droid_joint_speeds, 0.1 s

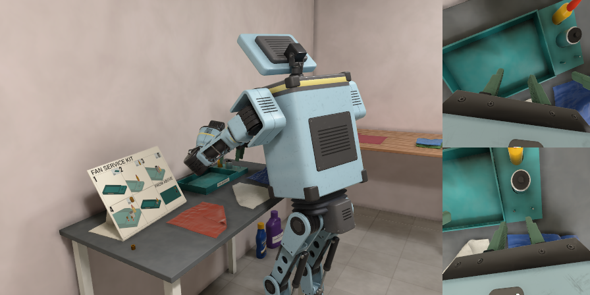R joints 78 18 -71 86 57 -89 36, 528 -52 104, 19 8 -98, 43 -90 1, 39. L joints 63 23 -52 98 43 -96 40, 522 111 112, 28 -11 -95, -23 -97 4, 52. Torso joints 491. Base. Camera -1000 1100 635, 80 -54 -24, -57 -82 -4

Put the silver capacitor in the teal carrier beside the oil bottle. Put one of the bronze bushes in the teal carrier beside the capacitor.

[0.01, -0.14, -0.02, -0.19, -0.03, 0.04, -0.03, 0.64, -0.26, 0.48, 0.28, 0.49, 0.21, -0.28, 0.30, 0.55, 0.000, 0.000, 0.000, 0.00]
